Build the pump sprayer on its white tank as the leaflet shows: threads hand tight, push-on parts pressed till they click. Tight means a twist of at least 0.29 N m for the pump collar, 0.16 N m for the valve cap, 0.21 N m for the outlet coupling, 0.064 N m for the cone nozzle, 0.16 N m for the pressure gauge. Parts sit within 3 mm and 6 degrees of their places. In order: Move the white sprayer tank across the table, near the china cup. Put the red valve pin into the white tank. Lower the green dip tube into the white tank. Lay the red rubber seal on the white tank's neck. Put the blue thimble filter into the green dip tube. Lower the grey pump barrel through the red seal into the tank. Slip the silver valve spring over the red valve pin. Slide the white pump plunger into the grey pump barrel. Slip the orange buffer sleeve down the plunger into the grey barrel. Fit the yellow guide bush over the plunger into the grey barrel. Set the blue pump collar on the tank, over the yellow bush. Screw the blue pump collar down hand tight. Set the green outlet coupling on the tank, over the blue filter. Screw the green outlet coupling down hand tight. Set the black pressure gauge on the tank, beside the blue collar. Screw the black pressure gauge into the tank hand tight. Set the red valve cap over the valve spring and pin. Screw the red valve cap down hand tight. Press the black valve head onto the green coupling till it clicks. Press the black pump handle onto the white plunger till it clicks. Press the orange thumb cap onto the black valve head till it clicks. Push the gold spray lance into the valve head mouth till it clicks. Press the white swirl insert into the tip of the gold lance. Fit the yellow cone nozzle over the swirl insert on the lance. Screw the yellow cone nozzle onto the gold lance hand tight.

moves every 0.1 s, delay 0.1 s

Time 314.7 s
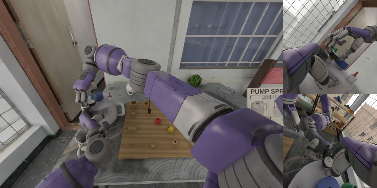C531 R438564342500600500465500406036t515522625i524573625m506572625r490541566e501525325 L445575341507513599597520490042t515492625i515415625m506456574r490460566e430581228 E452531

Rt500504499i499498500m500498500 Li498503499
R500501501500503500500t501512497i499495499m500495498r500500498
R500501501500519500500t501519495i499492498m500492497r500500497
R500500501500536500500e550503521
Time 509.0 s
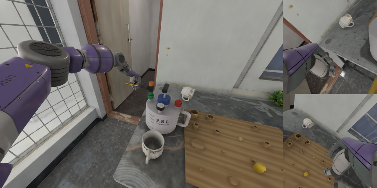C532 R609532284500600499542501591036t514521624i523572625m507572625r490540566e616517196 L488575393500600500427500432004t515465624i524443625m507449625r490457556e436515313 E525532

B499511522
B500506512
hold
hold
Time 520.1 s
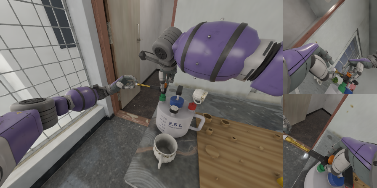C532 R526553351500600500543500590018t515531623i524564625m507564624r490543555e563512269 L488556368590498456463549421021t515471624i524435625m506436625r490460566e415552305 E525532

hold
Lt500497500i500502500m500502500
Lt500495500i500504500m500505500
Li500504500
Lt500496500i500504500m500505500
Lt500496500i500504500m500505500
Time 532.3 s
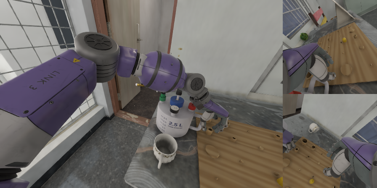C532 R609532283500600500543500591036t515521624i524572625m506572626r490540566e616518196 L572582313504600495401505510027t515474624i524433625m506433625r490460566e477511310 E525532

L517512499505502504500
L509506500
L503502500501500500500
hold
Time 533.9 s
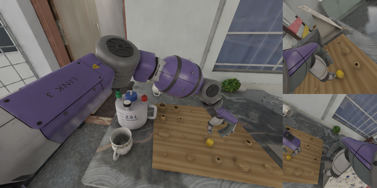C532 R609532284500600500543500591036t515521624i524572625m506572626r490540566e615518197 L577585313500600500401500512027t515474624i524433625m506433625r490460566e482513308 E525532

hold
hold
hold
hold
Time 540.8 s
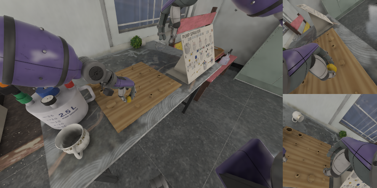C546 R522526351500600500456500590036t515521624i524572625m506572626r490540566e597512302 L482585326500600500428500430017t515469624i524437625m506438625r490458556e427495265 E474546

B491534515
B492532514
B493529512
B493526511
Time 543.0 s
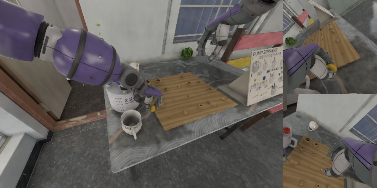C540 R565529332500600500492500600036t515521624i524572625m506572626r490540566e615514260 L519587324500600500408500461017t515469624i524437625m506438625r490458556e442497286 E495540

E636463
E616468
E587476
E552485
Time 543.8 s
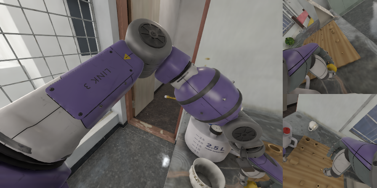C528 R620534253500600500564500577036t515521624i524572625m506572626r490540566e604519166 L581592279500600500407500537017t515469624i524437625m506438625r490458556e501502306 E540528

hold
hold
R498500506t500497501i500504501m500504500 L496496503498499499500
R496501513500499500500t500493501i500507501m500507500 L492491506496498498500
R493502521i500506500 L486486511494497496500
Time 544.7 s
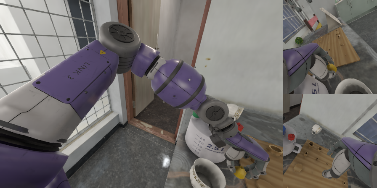C528 R615535268500600500562500578050t515514625i524579625m506579626r490540566e606517178 L572581286511598485405515528017t515469624i524437625m506438625r490458556e484502316 E540528

R477504548500498500500 L470470526485492492500
R476505545501497500500 L471475525485493492500
R474505545501497500500e493493541 L472481526485492492500
R473504544500498499500e490492540 L473487527485492492500
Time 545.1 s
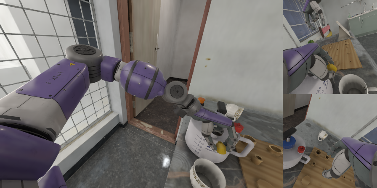C528 R603538291499600499559501581050t515514625i524579625m506579626r490540566e605513201 L558568298529589464406534508017t516469624i524437625m506438625r490458556e450516326 E540528

R471504542501498499500e488495541 L474490527485493492500
R469505541501497500500e486497540 L474491528485492492500
R468504541500497500500e483497539 L475491529485492491500
R465504539500497500500e480496539 L476491529485492491500
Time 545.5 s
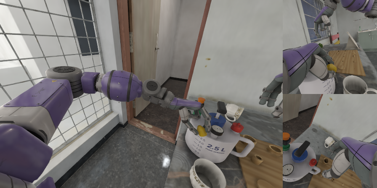C528 R591539308500600500556500583050t515514625i524579625m506579626r490540566e600511215 L548563309542576451411544491017t516469624i524437625m506438625r490458556e436527325 E540528

R464505537501498500500e479498535 L477492529485492492500
R464504536501498500500e476498535 L478491529485492492500
R463504534501497500500e474498535 L479491530485492491500
R465504530 L480491530485492491500
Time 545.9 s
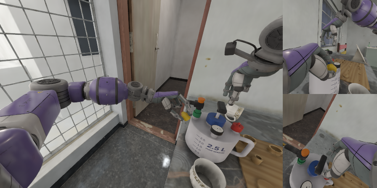C528 R575541324500600500553501585050t515514625i524579625m506579626r490540566e590510232 L538558321558557442419550469017t516469624i524437625m506438625r490458556e423537320 E540528

R469504525500498500500 L480492530485493492500
R476503518 L481492531486493492500
R484501512 L482492531486492491500
R492500506 L483494531485492491500
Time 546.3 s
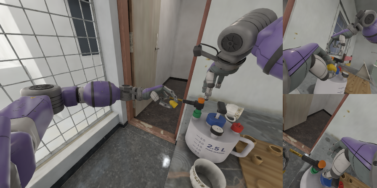C528 R563543334500600499551501586050t515514625i524579625m506579626r490540566e580510243 L530554335571536439431551449017t516469624i524437625m506438625r490458556e418540317 E540528

L484496532485492491500
L485498533485492491500
L487501531486492492500
L489507528487493493500
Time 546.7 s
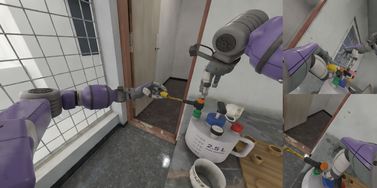C528 R562543335500600500551501586050t515514625i524579625m506579626r490540566e578510245 L523551351583510445447545428017t516469624i524437625m506438625r490458556e416544316 E540528

L491512523490494494500
L494515516493496496500
L497515509496498498500
L499510504498499499500
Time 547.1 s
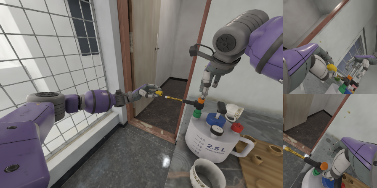C528 R562543335500600500551500586050t515514625i524579625m506579626r490540566e578510245 L520556359586499449454540421017t516469624i524437625m506438625r490458556e418547316 E540528

hold
R500500500 L500500500
hold
R500501500t500504500i500497500m500496500 L501500499
R499506499t500507500i500495500m500494500 L503501496
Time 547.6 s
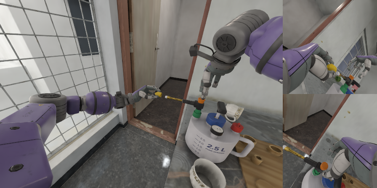C528 R562543335500600500551500586050t515514625i524579625m506579626r490540566e578510245 L520558359586498449454540420017t516469624i524437625m506438625r490458556e418548316 E540528

R498512498i500495500 L506501494499499499500
R498517498t500502500i500499500m500499500 L507501493
R498518499t501508499i499496500m500495499r500500499 L507501493
R499517499t500501500i500498500m500499500r500499500e504506498 L504501496
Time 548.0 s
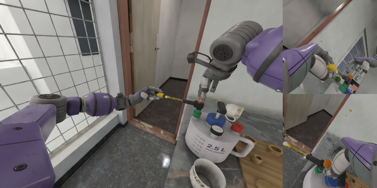C528 R561548334500600500551500586039t515520625i524574625m506574626r490540566e580513245 L522558357587497450455539420017t516469624i524437625m506438625r490458556e418549316 E540528

R500515499t500505499i500497500m500497499r500500499e503502498
R500512500t500497500i501500500m500501500r500500501e502503499
R500509500t500498500m500501500e502505500
R500506500i500501500
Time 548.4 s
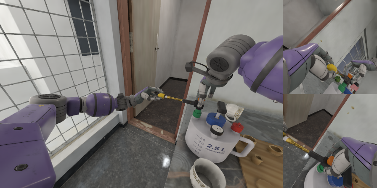C528 R561554334500600500551500586033t515523624i524572625m506571625r490540566e581514244 L523558356587496450455539420017t516469624i524437625m506438625r490458556e418549316 E540528

hold
hold
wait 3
L502499499500499500500
L504499498500498500500
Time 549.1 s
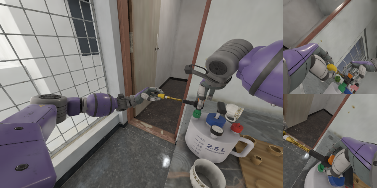C528 R561556334500600500551501586035t515522624i524573625m506572625r490540566e581516244 L523559356587496450456539419017t516469624i524437625m506438625r490458556e418549316 E540528

L505499497
L505500497
L505500497t501484495m499508496r500499499
L505500497
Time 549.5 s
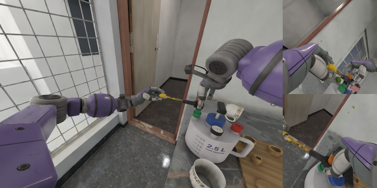C528 R561555334500600500551500586035t515522624i524573625m506572625r490540566e581516244 L525558355587496452457539419017t516470624i524437625m506438625r490458556e419550316 E540528

L505500497
L505500497
hold
hold
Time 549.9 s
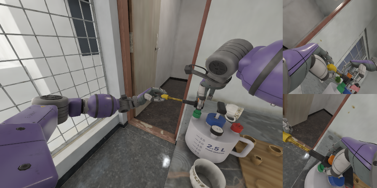C528 R561555334500600500551500586035t515522624i524573625m506572625r490540566e581516244 L527558354588497452457539419017t515470624i524438625m506439624r490457555e419550316 E540528

hold
L501500500518499489500
L501500501537499478500
L501503502545499473500
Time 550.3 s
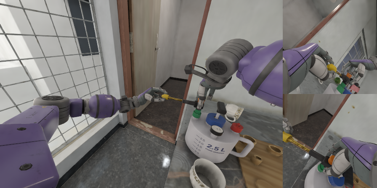C528 R561555334500600500551500586035t515522624i524573625m506572625r490540566e581516245 L528558354587496452460550423017t516470624i524438625m506439624r490457555e422552317 E540528

L501502501545499473500
L501502500541499475500
L501501500535499478500
L501501500527499484500
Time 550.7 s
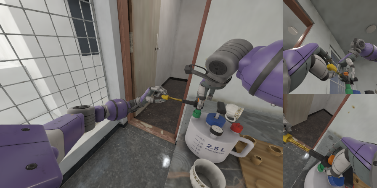C528 R561555334500600500551500586035t515522624i524573625m506572625r490540566e581516244 L528559354586495450491596475017t516470624i524438625m506439624r490457555e443564320 E540528

L501500500515500492500
L501500499
hold
hold
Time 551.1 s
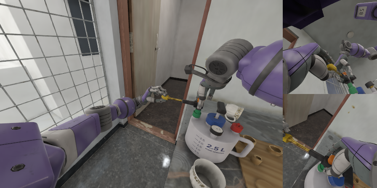C528 R561555334500600500551500586035t515522624i524573625m506572625r490540566e581516244 L528559354586495449506600500017t516470624i524438625m506439624r490457555e457565321 E540528

hold
hold
L501500500
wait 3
Lt500491498i499505499m500504499
Lt500499500i500501500m500501500
Lt500501500i500499500m500499500
Lt500501500i500499500m500498500
Lt500502500i500498500
L501500500497500501500t500502500i500497500m500497500
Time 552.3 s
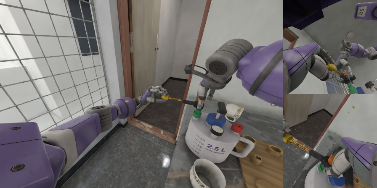C528 R561555334500600500551501586035t515522624i524573625m506572625r490540566e581516244 L528559354586495449506600499020t516472625i524436626m506437625r490457555e457565321 E540528

L500500500485500508500t500505500i500494500m500495500r500501503e471499500
L499500500473501516500t500504500i500496500m500495500r500501505
L498500500464502522500r500501505
L499499500458501525500r500501505
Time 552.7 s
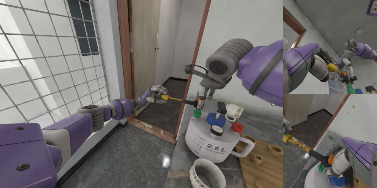C528 R561555334500600500551501586035t515522624i524573625m506572625r490540566e581516244 L528558354586494449493597478030t515476625i524431626m506432625r490458558e445564321 E540528

L500500500454501528500r500501505
L499500500453502529500r500501504
L499499500456501526500m501499501r500501503
L499500501461500524500
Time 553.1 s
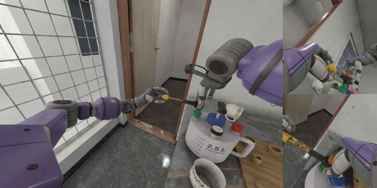C528 R561555334500600500551501586035t515522624i524573625m506572625r490540566e581516244 L528558354587496450457545422031t515476625i524430626m506431625r490459565e420551317 E540528

L499500501467501521500m501499500
L499499501480500512500
hold
hold
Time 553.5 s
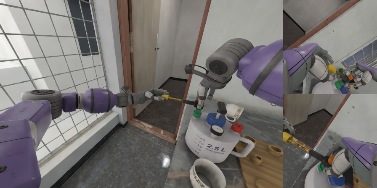C528 R561555334500600500551501586035t515522624i524573625m506572625r490540566e581516244 L528558354587497451451501413032t515477625i524430626m507430625r490460566e416544315 E540528

hold
L501501501501502500500t500496500i500505500m500503500
L501502501501503499500t500494500i500507500m500505500
L501501501500502499500i500507500
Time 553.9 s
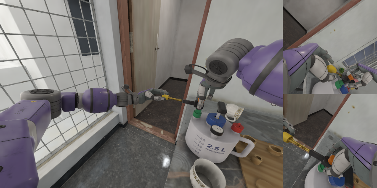C528 R561555334500600500551500586035t515522624i524573625m506572625r490540566e581516245 L528558354587497451451500413030t516476625i524431626m507430625r490460566e416544316 E540528

Lt499500500m500505500
Lt500497499i499503499m500501500
L500500500503500498500t500490497i499505498m499503498r500500498
L500499500517500490500i499505498r500500497
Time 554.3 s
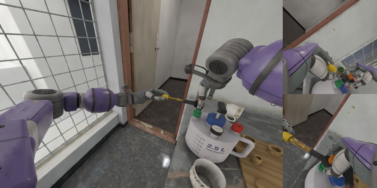C528 R561555334500600500551500586035t515522624i524573625m506572625r490540566e581516244 L528559355586496449449501414021t515473625i524437626m507436625r490460566e417544316 E540528

L500499500531499481500t500493498m500501499e514520504
L500500501539498476500t501492498i499506498m500502499r500500497
L501499502545497473500t501490498i499507498m500503499r500500497
L500499501546497472500t501488497i499508498m500504499
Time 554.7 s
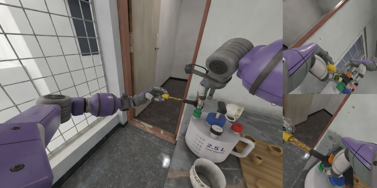C528 R561555334500600500551500586035t515522624i524573625m506572625r490540566e581516244 L528558354586497448456547424018t515471624i524438625m506437624r490460562e423552318 E540528

L500500500546498472500t501487497m500504499r500499497
L501500500541499475500t502485495i498509497m500505498
L501500500536499478500i498510497m500506498r500499497
L501500500530499482500
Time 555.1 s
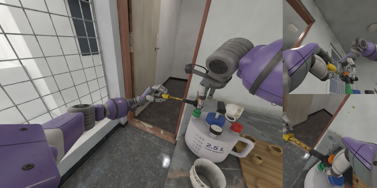C528 R561555334500600500551500586035t515522624i524573625m506572625r490540566e581516244 L528557355586497449488596473017t515470624i524438626m506437624r490459559e443563321 E540528

L501500500517500490500r500499498
L501499499505501497500
Lt501488497i498508497m500503498r500499499
Lt501490498i499507498m500502499r500499499
